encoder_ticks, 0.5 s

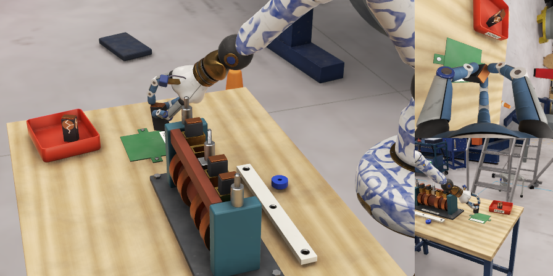R joints -3 30 -32 112 13 -6 68, 594 -290 108, 58 -50 -65, -31 -87 39, 19, tips 0 -20 145, 14 8 145, -14 8 145. Torso joints 496. Camera 897 1100 832, -25 -83 -50, -95 30 -1
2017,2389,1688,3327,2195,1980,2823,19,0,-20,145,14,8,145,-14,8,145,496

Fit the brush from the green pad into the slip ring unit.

2036,2205,1734,3314,2119,2129,2741,4,0,-10,140,5,3,140,-2,-1,138,496
